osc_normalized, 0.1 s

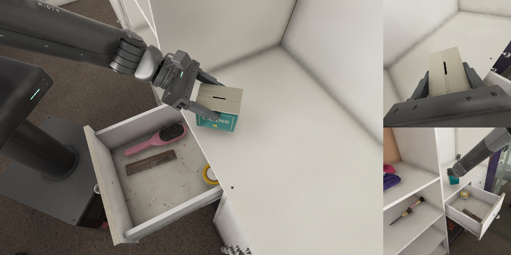R 751 189 914, 85 10 -52, 11 -99 -1, 72. Camera 815 -102 1336, -20 43 -88, 94 34 -5

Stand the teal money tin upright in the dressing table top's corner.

[0.051, 0.103, -0.008, -0.007, 0.006, 0.118, -0.12]
